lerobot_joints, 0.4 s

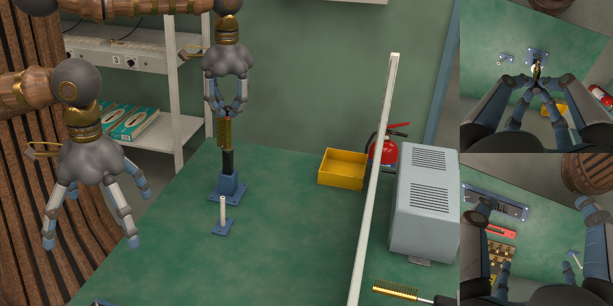R joints 42 38 -77 91 37 -99 -51, 659 -159 973, 0 0 -100, 0 100 0, 195, tips 0 -110 179, 109 0 179, 0 109 179, -109 0 179. L joints -55 61 105 111 -57 -88 -65, 572 286 1030, 0 0 -100, -100 7 0, 18, tips 0 19 178, 18 0 178, 0 -19 178, -19 0 178. Torso joints 599. Camera 1369 -505 1550, -61 61 -50, 71 70 -1
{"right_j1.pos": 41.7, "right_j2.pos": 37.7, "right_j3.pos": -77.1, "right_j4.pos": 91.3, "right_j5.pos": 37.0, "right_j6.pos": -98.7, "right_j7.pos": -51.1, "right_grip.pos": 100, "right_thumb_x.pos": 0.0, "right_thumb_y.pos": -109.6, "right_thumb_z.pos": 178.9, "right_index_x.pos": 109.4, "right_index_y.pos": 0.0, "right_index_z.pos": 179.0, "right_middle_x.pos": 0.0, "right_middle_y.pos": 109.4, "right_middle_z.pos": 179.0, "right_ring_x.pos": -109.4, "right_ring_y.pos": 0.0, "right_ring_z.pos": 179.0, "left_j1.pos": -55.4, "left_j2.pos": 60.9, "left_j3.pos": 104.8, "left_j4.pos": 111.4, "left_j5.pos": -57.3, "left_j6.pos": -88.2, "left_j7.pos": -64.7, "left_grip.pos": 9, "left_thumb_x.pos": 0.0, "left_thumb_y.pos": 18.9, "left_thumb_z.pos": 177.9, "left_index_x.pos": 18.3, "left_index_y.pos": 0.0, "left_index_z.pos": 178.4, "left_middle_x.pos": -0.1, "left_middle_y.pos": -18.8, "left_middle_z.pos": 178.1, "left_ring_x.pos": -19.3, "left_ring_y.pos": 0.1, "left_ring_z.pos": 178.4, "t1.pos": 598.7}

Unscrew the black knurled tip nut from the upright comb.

{"right_j1.pos": 41.7, "right_j2.pos": 37.6, "right_j3.pos": -77.1, "right_j4.pos": 91.3, "right_j5.pos": 36.9, "right_j6.pos": -98.7, "right_j7.pos": -51.1, "right_grip.pos": 100, "right_thumb_x.pos": 0.0, "right_thumb_y.pos": -109.6, "right_thumb_z.pos": 178.9, "right_index_x.pos": 109.4, "right_index_y.pos": 0.0, "right_index_z.pos": 179.0, "right_middle_x.pos": 0.0, "right_middle_y.pos": 109.4, "right_middle_z.pos": 179.0, "right_ring_x.pos": -109.4, "right_ring_y.pos": 0.0, "right_ring_z.pos": 179.0, "left_j1.pos": -52.7, "left_j2.pos": 69.0, "left_j3.pos": 110.0, "left_j4.pos": 111.6, "left_j5.pos": -62.6, "left_j6.pos": -80.4, "left_j7.pos": -21.5, "left_grip.pos": 2, "left_thumb_x.pos": 0.0, "left_thumb_y.pos": 1.5, "left_thumb_z.pos": 167.3, "left_index_x.pos": -8.0, "left_index_y.pos": 0.2, "left_index_z.pos": 161.9, "left_middle_x.pos": 0.5, "left_middle_y.pos": 7.0, "left_middle_z.pos": 161.3, "left_ring_x.pos": 7.5, "left_ring_y.pos": 0.6, "left_ring_z.pos": 161.5, "t1.pos": 599.3}
